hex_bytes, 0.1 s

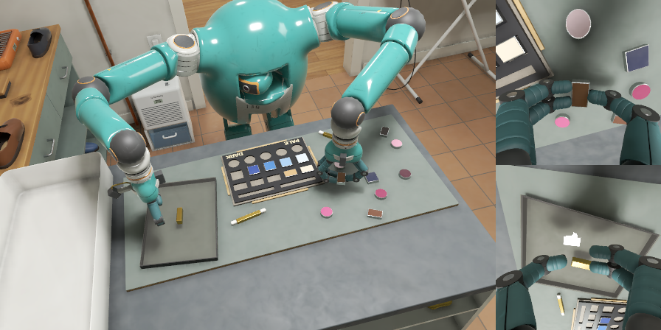R -306 790 579, 0 100 0, -37 0 93, 27, tips 0 -23 129, 12 21 130, -12 22 130. L 165 831 680, 0 100 0, 98 0 -21, 18, tips 0 20 129, 12 -15 131, -12 -15 130. Base. Camera 877, -7 74 67, 100 10 0

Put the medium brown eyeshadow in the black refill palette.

800800800800800800C848008008008008008008008008007D96DD7F68088069B3FA5800800800800800800800800800800800800
